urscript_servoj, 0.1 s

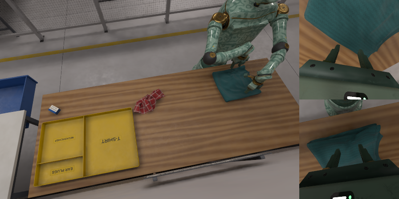R joints 89 31 -92 133 109 -101 131, 322 -67 109, -1 12 -99, -4 99 12, 56. L joints 86 -14 -74 44 107 -123 -52, 552 -59 110, -1 11 -99, -50 86 10, 57. Torso joints 291. Base. Camera 969 -893 1137, -42 5 -91, 18 98 -3
servoj([1.5492, 0.5459, -1.6002, 2.3236, 1.9046, -1.7704, 2.2826]) # right
rq_move(125) # right
servoj([1.5056, -0.2407, -1.2993, 0.7708, 1.8741, -2.1478, -0.9082]) # left
rq_move(123) # left
set_torso([0.291])
set_base([0.000, 0.000, 0.0000])

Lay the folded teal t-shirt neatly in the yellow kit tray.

servoj([1.5483, 0.5494, -1.5996, 2.3253, 1.9036, -1.7697, 2.2804]) # right
servoj([1.5066, -0.2451, -1.2996, 0.7644, 1.8725, -2.1466, -0.9093]) # left
set_base([0.000, -0.002, -0.0001])
